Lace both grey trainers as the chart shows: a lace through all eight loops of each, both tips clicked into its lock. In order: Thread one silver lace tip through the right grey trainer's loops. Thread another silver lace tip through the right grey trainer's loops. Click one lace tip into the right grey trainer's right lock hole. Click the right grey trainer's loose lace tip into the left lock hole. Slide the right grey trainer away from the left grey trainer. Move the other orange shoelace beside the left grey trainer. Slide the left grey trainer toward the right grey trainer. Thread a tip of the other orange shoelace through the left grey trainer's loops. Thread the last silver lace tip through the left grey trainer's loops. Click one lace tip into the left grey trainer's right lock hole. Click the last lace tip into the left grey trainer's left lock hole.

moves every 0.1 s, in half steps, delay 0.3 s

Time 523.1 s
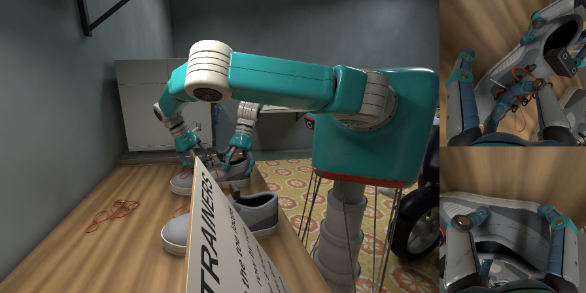C517 R512576424475591468581502442091t500443623i559500623m500548623r446500623e557514504 L481568420542590506588458522000t500506611i582500618m500494612r417500618e496496361

Ri456487494m493467492r548488487 L502508531473502511500i505500497r497500498
Ri456487494m493467492r548488487 L508518512481502504500i504500497
Rt500537494i456487493m493467491r548488486 L507514495489500502500
Rt499535495i456487494m493467492r548488487
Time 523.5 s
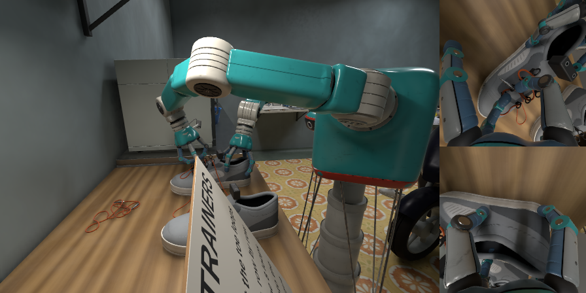C517 R512576424475591468582502442091t500443623i559500623m500548623r446500623e557514504 L479566425536593498590465525014t500514611i593500611m500487611r404500608e497494366

Ri456487494m493467492r548488487 Lm500500501
Rt500536495i456487494m493467492r548488487
Ri456487494m493467492r548488487
Ri456487494m493467492r548488487
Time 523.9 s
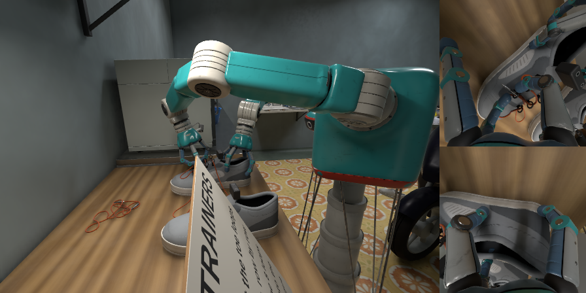C517 R512577424475592468582503442091t500443623i559500623m500548623r446500623e557514504 L480568425535593491591468527013t500514611i596500609m500487611r404500609e497494371

Ri456487494m493467492r548488487
Ri456487494m493467492r548488487
Ri456487494m493467492r548488487 L503500497t500497500m500503501
Ri456487494m493467492r548488487 Lt500495500m500505500
Ri456487494m493467492r548488487 Lt500495500
Ri456487494m493467492r548488487 Lt500495500m500505500
Ri456487494m493467492r548488487 Lt500495500m500505500
Ri456487494m493467492r548488487 Lt500495500m500501500
Ri456487494m493467492r548488487 Lt500497498m500505497
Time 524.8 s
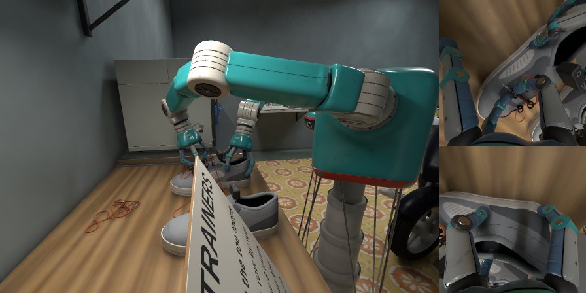C517 R512577424475592469582503443091t500443623i559500623m500548623r446500623e557514504 L480569424535593491591468527005t500509611i596500609m500491611r404500609e497494371

Ri456487494m493467492r548488487 Lt500496497i499500501m500508495r501500501
Ri456487494m493467492r548488487 Li498500502r502500502
Ri456487494m493467492r548488487 Lt500496497
Ri456487494m493467492r548488487 Lt500495496i498500502m500509494r502500502
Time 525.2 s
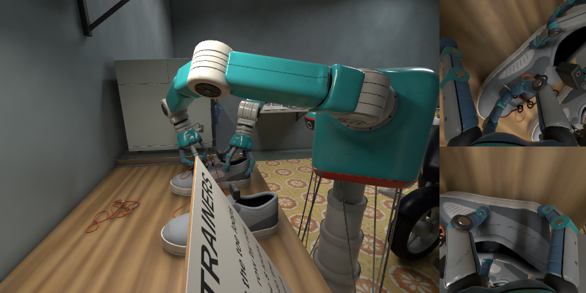C517 R512577424475592469582503443091t500443623i559500623m500548623r446500623e557514504 L480568424535593491591468527001t500506612i596500609m500492612r404500609e497494371

Ri456487494m493467492r548488487 Li498500502m500510493r502500502
Ri456487494m493467492r548488487
Ri456487494m493467492r548488487 Lt500493495i498500502m500512492r502500501
Ri456487494m493467492r548488487 L501500506
Ri456487494m493467492r548488487 L499500514t500492494m500513490r501500501
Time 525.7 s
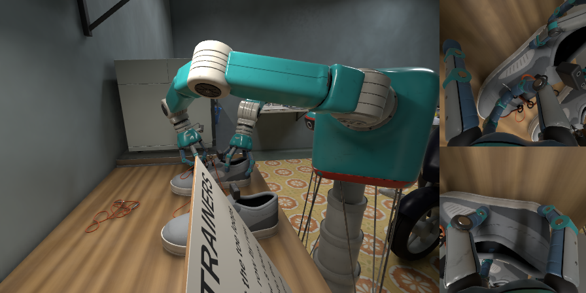C517 R512577424475592469582503443091t500443623i559500623m500548623r446500623e557514504 L480568424535593491591468527000t500506611i593500611m500492612r407500611e497494371

Ri456487494m493467492r548488487 L498496518t500492493i499500501m500514489r504500503
Ri456487494m493467492r548488487 L496488518502500500500t500491492i498500501m500515488r505500504
Ri457487494m493467492r548488487 L495476523507500506500i497500502
Ri456487494m493467492r548488487 L492466535512502511500i496500503r505500503
Ri456487494m493467492r548488487 L489456549522500523500i494500504
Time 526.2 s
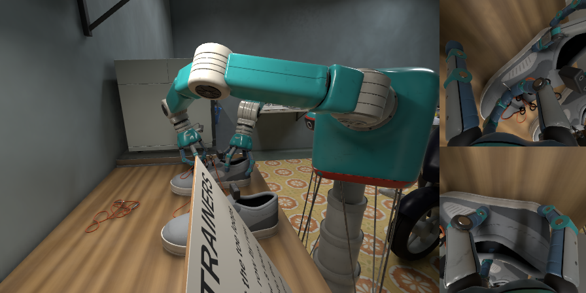C517 R512576424475591468582502443091t500443623i559500623m500548623r446500623e557514504 L479568427535593491591468527000t500506612i592500613m500493612r410500614e497495374

Ri457487494m493467492r548488487 L487450559529500535500r504500502
Ri457487494m493467492r548488487 L489438559534498540500i495500503r505500503e514444474
Ri457487494m493467492r548488487 L492428558538496543500i495500503r506500503e517440469
Ri457487494m493467492r548488487 L493418550538492543500e522436466
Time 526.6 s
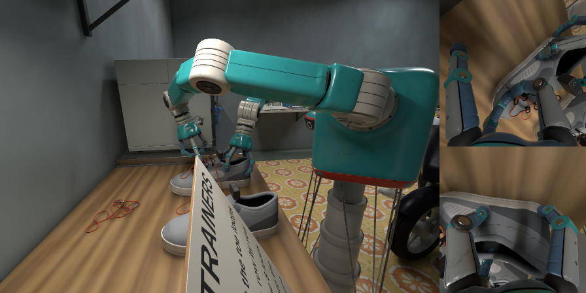C517 R512576424475591468582502443091t500443623i559500623m500548623r446500623e557514504 L478563435527596500594474524000t500506612i587500616m500493612r416500617e498492374

Ri457487494m493467492r548488487 L495410542534490542500i496500502e526438467
Ri457487494m493467492r548488487 L496400538534488540500r503500501e529438471
Ri457487494m493467492r548488487 L496396538534486540500
Ri457487494m493467492r548488487 L494396538533486538500i497500501
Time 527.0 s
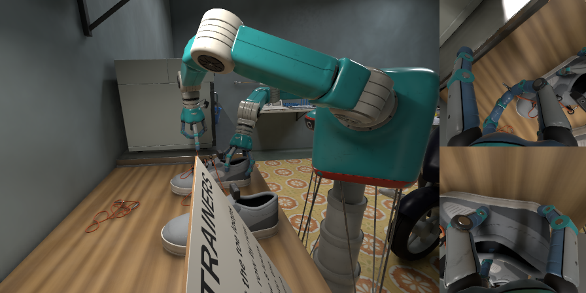C517 R512576424475591468582502442091t500443623i559500623m500548623r446500623e557514504 L474546448492596528597501525000t500506612i581500620m500493612r422500621e503476366

Ri457487494m493467492r548488487 L496398536528488531500
Ri457487494m493467492r548488487 L495398532522490523500
Ri457487494m493467492r548488487 L493394531517492518500
Ri457487494m493467492r548488487 L493394531514494513500e524468513
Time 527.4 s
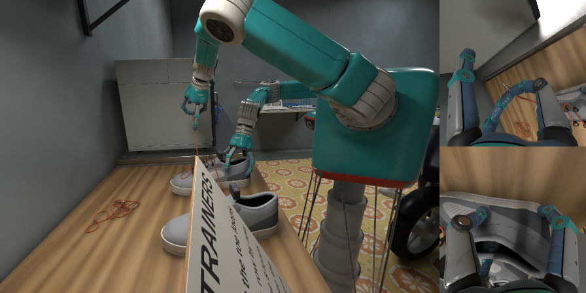C517 R512576424475591468582502442091t500443623i559500623m500548623r446500623e557514504 L472524457463580548591520537000t500506612i577500621m500493612r424500622e509464363

Ri457487494m493467492r548488487 L496394530512494509500e523470517
Ri457487494m493467492r548488487 L496394528510494508500e522474521
Ri457487494m493467492r548488487 L496398528510494508500
Ri457487494m493467492r548488487 L495406525511490506500
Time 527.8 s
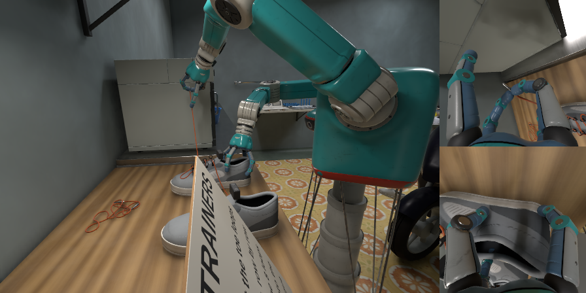C517 R512576424475591468582502442091t500443623i559500623m500548623r446500623e557514504 L471505463452570554586525544000t500506612i576500621m500493612r425500622e513459365

Ri457487494m493467492r548488487 L494420519512482503500
Rt499535495i457487494m493467492r548488487 L491470502513462488500
Ri457487494m493467492r548488487 L489524483514442474500
Rt500536495i457487494m493467492r548488487 L484568468515424460500e510496537
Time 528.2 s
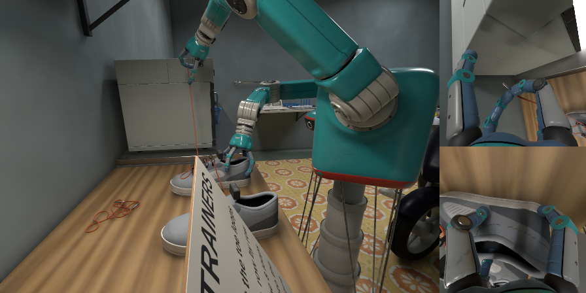C517 R512576424475591468582502442091t500443623i559500623m500548623r446500623e557514504 L469482470445562556581525552000t500506612i576500621m500493612r425500622e518453371

Ri457487494m493467492r548488487 L483594457516412452500e503506544
Ri457487494m493467492r548488487 L481608453515406448500t500490491i499500500m500516487e490522545
Ri457487494m493467492r548488487 L480614451516402446500i499500501m500515488
Ri457487494m493467492r548488487 L478610450515404448500m500516487
